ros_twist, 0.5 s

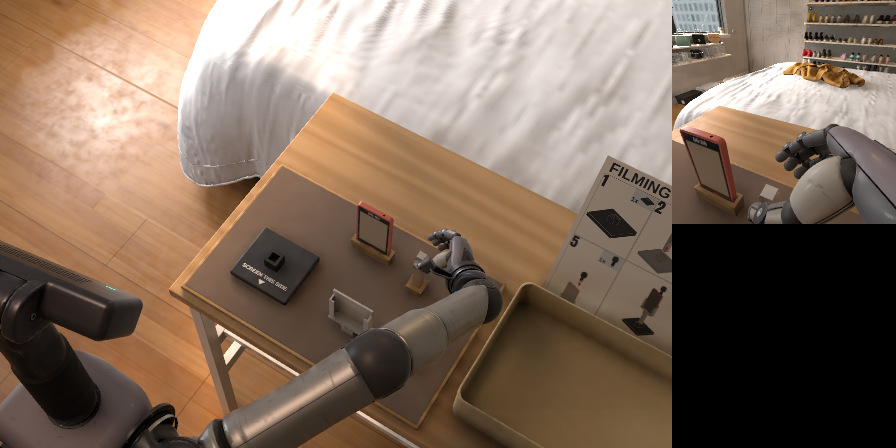R 642 -186 159, -4 72 -69, 100 6 0, 46, tips 13 10 104, 18 68 106, 3 69 105, -10 69 102. Base. Camera -84 -505 1513, 43 30 -85, 57 -82 0

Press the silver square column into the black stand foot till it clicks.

twist: {linear: {x: 0.003, y: 0.010, z: -0.142}, angular: {x: 0.00, y: 0.00, z: 0.00}}
gripper: {position: 0.046}
thumb: {thumb_x: 0.000, thumb_y: 0.000, thumb_z: 0.000}
index: {index_x: 0.000, index_y: 0.000, index_z: 0.000}
middle: {middle_x: 0.000, middle_y: 0.000, middle_z: 0.000}
ring: {ring_x: 0.000, ring_y: 0.000, ring_z: 0.000}
cmd_vel: {linear: {x: 0.000, y: 0.000}, angular: {z: 0.000}}
